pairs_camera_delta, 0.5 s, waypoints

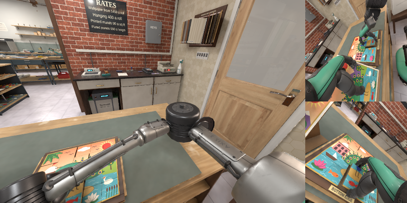R -252 283 316, -5 89 45, -41 -43 81, 80, tips 15 0 124, 24 95 125, 6 95 125, -10 42 57, -22 42 52. L -455 240 159, -5 89 46, -48 39 -79, 66, tips 15 -7 124, 23 -87 125, 6 -87 125, -10 -40 66, -21 -39 59. Base. Camera 468, 5 -88 -47

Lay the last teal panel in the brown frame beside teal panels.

R: position x=-4 y=+7 z=-1 rotation rx=-0.1 ry=+2.5 rz=+1.3 grip=-15 thumb thumb_x=+0 thumb_y=+8 thumb_z=+0 index index_x=+0 index_y=-4 index_z=+0 middle middle_x=+0 middle_y=-3 middle_z=+0 ring ring_x=+0 ring_y=-1 ring_z=+2 little little_x=+1 little_y=-1 little_z=+1 | L: position x=+2 y=-1 z=+1 rotation rx=-0.1 ry=+0.3 rz=+0.5 grip=-1 thumb thumb_x=+0 thumb_y=+1 thumb_z=+0 index index_x=+0 index_y=+0 index_z=+0 middle middle_x=+0 middle_y=+0 middle_z=+0 ring ring_x=+0 ring_y=+0 ring_z=+0 little little_x=+0 little_y=+0 little_z=+0 | base forward=+0 left=+1 turn_left=+0.0
